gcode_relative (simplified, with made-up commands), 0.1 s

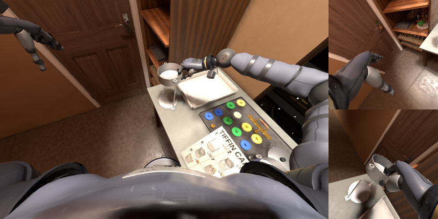R 574 -98 1053, 10 30 -95, 46 83 31, 0, tips 15 43 123, 24 53 125, 7 53 125, -10 43 56, -22 41 51. L 480 402 1242, 0 0 -100, -100 0 0, 96, tips 15 12 123, 21 -106 124, 4 -106 125, -13 -107 122, -28 -104 102. Base. Camera 118 1 1483, 51 0 -86, 0 -100 0

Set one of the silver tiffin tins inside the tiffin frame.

T1 G91 G1 X0.1 Y0.4 Z-1.2
